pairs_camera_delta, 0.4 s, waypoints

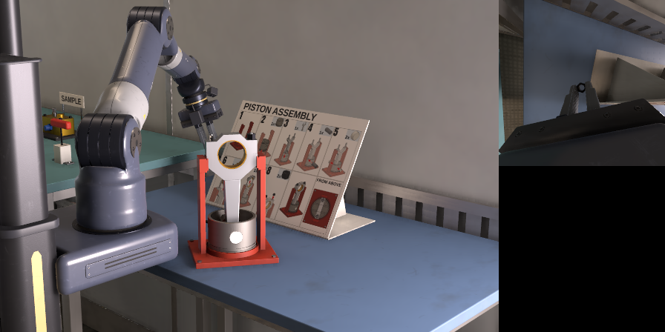R -106 -55 2204, 31 93 22, 91 -23 -33, 16. Base. Camera 624, 0 -97 -25

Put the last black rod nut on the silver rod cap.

position x=-11 y=-35 z=-141 rotation rx=-14.2 ry=-16.9 rz=+0.7 grip=-15 | base forward=+0 left=+0 turn_left=+0.0
